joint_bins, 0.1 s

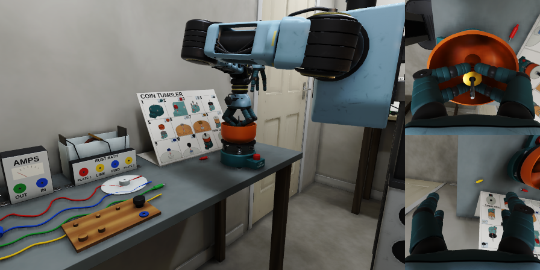R joints 109 63 -92 102 -78 103 131, 459 -297 273, 0 0 -100, 0 100 0, 112, tips 19 -66 131, 19 66 131, -19 66 131, -19 -66 131. L joints 97 6 -100 92 -83 80 84, 404 -60 133, 0 0 -100, 100 0 0, 4, tips 19 10 110, 19 -10 110, -19 -11 110, -19 10 110. Torso joints 685. Base. Camera -31 717 321, 60 -77 -23, -79 -62 -1

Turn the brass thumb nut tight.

128 128 128 128 128 128 128 255 128 128 128 128 128 128 128 128 128 128 128 128 127 128 129 127 127 129 85 1 128 126 126 128 131 126 128 131 126 128 125 126 128 128 128 128
